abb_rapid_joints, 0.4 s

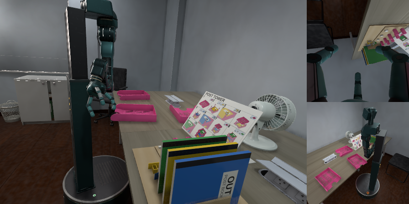R joints 114 3 130 -14 -107 -70, -55 -381 954, 11 -72 -68, 72 -42 55, 104, tips 0 -64 153, 51 29 153, -51 29 153. Torso joints 703. Base. Camera -251 -1129 1211, 52 81 -27, 85 -53 7
MoveAbsJ [114.1,2.7,130.3,-14.0,-107.0,-69.9], vmax, fine, tool0;
g_MoveTo 104.0;
Set_thumb [0.0,-64.0,152.9];
Set_index [50.6,29.2,152.9];
Set_middle [-50.7,29.3,152.8];
Set_torso [702.6];
Set_base [0.0,0.0,0.0];

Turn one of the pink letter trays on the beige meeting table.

MoveAbsJ [112.2,-13.7,136.5,2.4,-102.2,-16.8], vmax, fine, tool0;
g_MoveTo 73.3;
Set_thumb [0.0,-50.6,152.9];
Set_index [35.1,20.0,152.9];
Set_middle [-35.1,20.0,152.8];
